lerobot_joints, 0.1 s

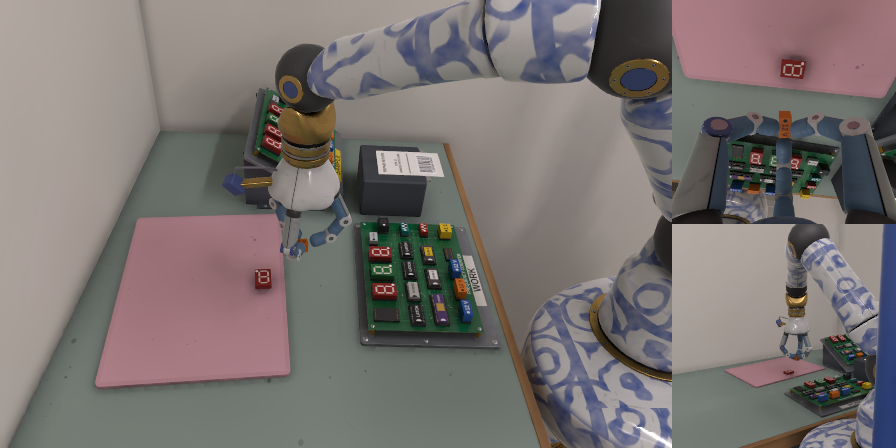R joints -21 36 -46 92 28 63 76, 545 -92 84, 1 -1 -100, -30 -95 1, 16, tips 0 -14 134, 13 9 131, -16 9 133. Torso joints 483. Base. Camera 534 484 594, -5 -78 -63, -100 1 6
{"j1.pos": -21.2, "j2.pos": 36.3, "j3.pos": -45.7, "j4.pos": 92.0, "j5.pos": 27.9, "j6.pos": 63.0, "j7.pos": 76.1, "grip.pos": 11, "thumb_x.pos": 0.0, "thumb_y.pos": -14.2, "thumb_z.pos": 133.8, "index_x.pos": 12.9, "index_y.pos": 9.2, "index_z.pos": 131.2, "middle_x.pos": -15.8, "middle_y.pos": 8.9, "middle_z.pos": 132.6, "t1.pos": 483.1, "forward.pos": 0.0, "left.pos": 0.0, "turn_left.pos": 0.0}

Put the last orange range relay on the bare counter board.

{"j1.pos": -21.8, "j2.pos": 26.7, "j3.pos": -44.7, "j4.pos": 104.6, "j5.pos": 20.9, "j6.pos": 56.4, "j7.pos": 57.8, "grip.pos": 1, "thumb_x.pos": 0.0, "thumb_y.pos": -11.3, "thumb_z.pos": 131.8, "index_x.pos": 11.4, "index_y.pos": 6.2, "index_z.pos": 129.9, "middle_x.pos": -15.5, "middle_y.pos": 9.6, "middle_z.pos": 132.5, "t1.pos": 483.0, "forward.pos": 0.0, "left.pos": 0.2, "turn_left.pos": 0.0}
